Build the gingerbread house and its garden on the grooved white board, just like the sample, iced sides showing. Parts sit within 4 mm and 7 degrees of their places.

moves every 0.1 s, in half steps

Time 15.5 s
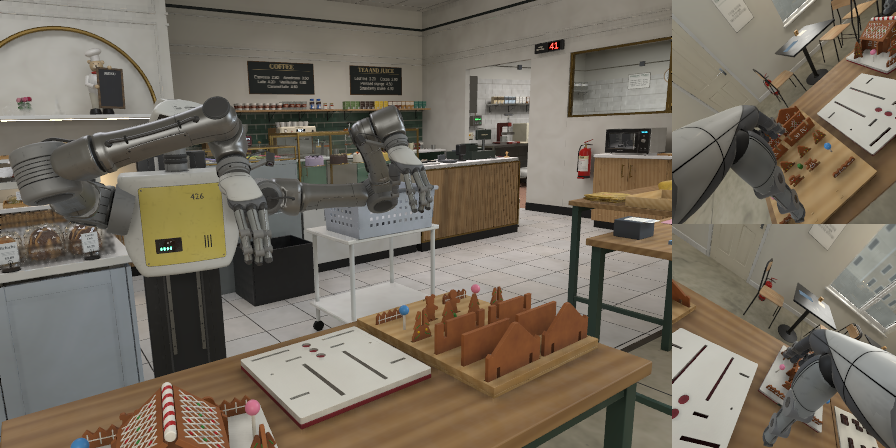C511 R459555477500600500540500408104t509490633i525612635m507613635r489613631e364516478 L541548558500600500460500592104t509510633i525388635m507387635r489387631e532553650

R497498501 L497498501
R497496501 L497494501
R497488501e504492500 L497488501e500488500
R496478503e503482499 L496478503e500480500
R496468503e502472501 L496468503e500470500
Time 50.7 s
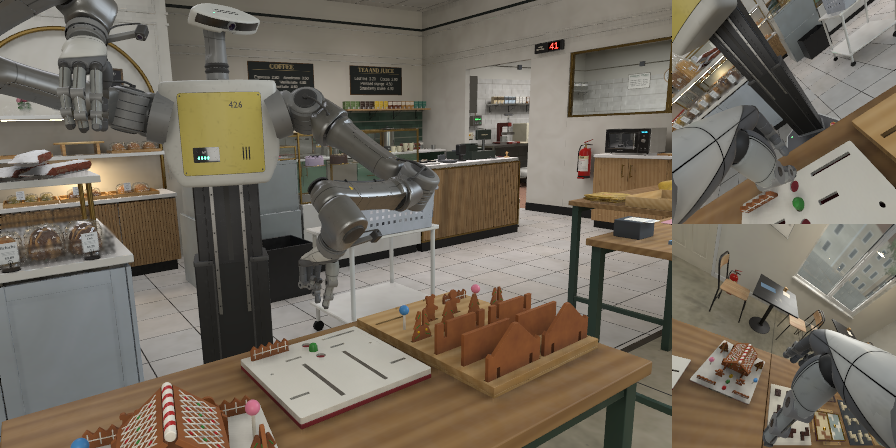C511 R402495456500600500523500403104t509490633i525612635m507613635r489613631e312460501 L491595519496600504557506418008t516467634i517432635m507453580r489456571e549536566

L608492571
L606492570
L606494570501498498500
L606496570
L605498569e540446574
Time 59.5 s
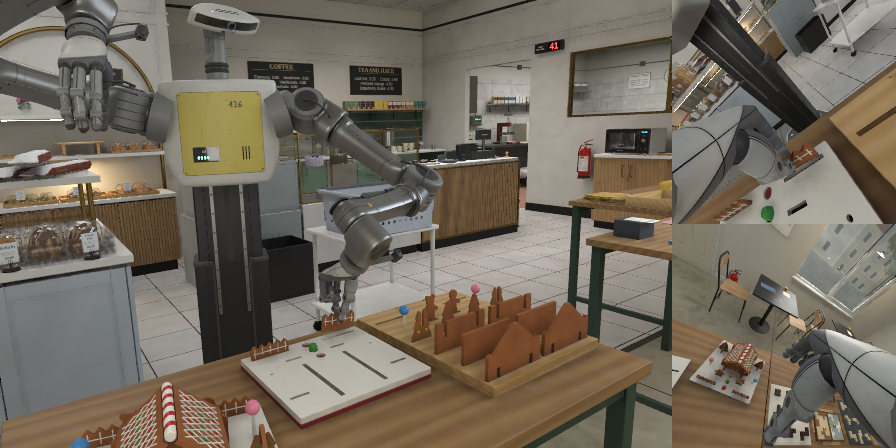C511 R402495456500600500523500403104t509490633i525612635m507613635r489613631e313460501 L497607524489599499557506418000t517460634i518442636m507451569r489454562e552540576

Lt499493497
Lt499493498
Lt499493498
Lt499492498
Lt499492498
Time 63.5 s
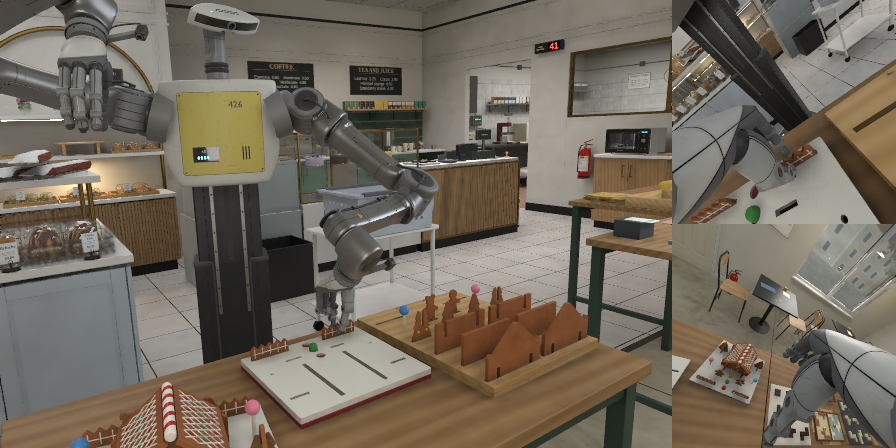C511 R402495456500600500523500403104t509490633i525612635m507613635r489613631e313460501 L496613524497600502556503417008t516467634i517432636m506453579r489457571e548542573

L504466502t499503501i499496500m500500501
L510448502t499506501i499494500
L532438508502494501500t499505500
L569436517502484501500
L600446527499470502500
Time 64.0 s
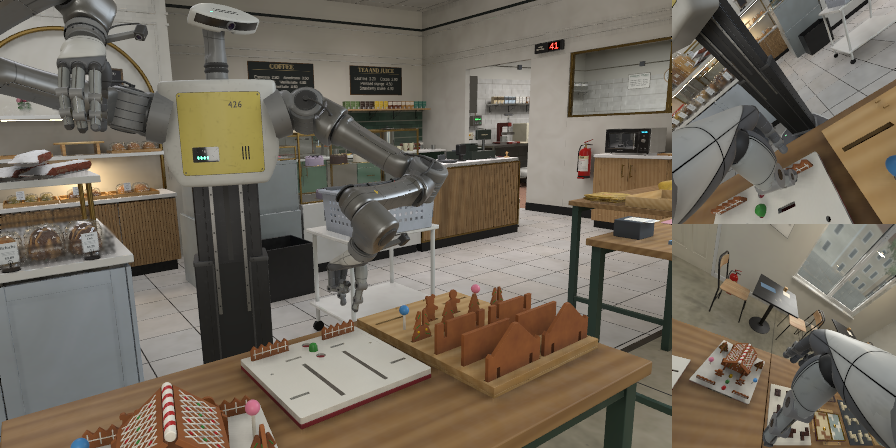C511 R402495456500600501523500403104t509490633i525612635m507613635r489613631e313460501 L506599526497600502563503422017t515472634i516427636m507453580r489457571e556535577

L618458531498454504500
L623468534498444504500
L625476534498438504500e546434595
L623480534496436503500
L624484532495436502500
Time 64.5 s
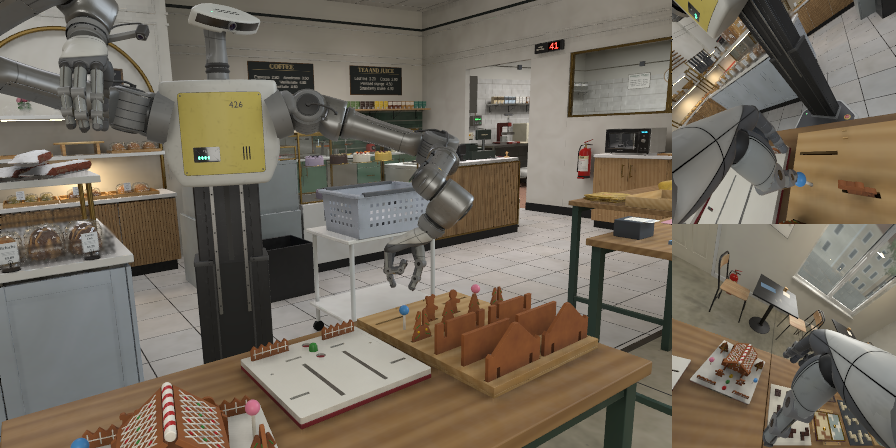C511 R402495456500600500523500403104t509490633i525612635m507613635r489613631e313460501 L539592534494600497594504466017t515473634i516427636m507453580r489457571e570517603

L624488532495436502500
L623490534495438502500
L622494533496438500500
L622498533496436500500
L620500532496438498500e500470542
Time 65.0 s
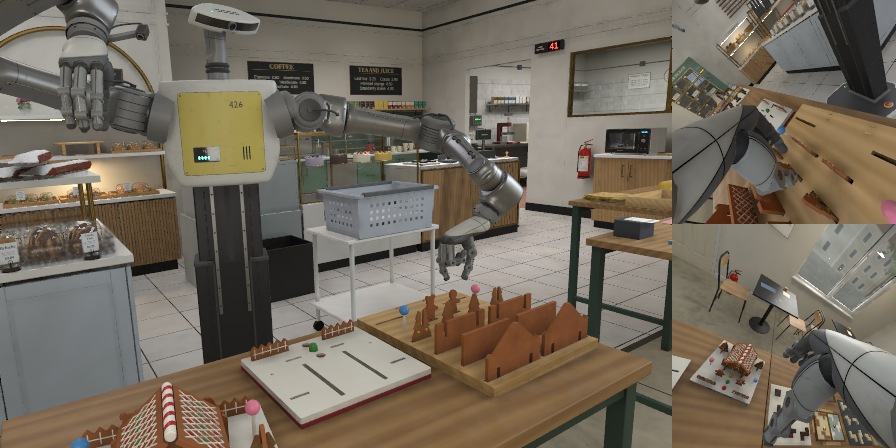C511 R402495456500600500523500403104t509490633i525612635m507613635r489613631e313461501 L569590541496599490598506518017t515473634i516427636m507453580r489457571e572505622

L620504532495440497500e500482529
L619516529496448498500e496506514
L616530526496460498500
L592548516499476497500
L550562506499488497500
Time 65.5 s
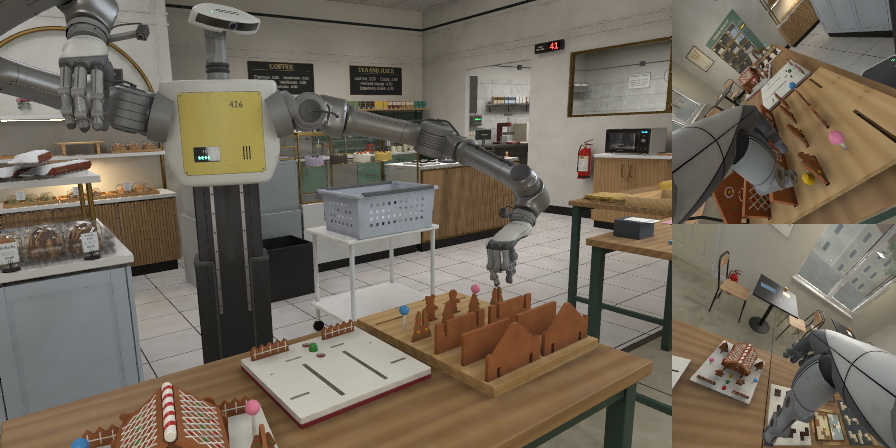C511 R403495457500600500523500403104t509490633i525612635m507613635r489613631e313460501 L602598548501599487582507557017t515473634i516427636m507453580r489457571e571509623

L517560497
L500546496
L495528496
L495516497
L496508500
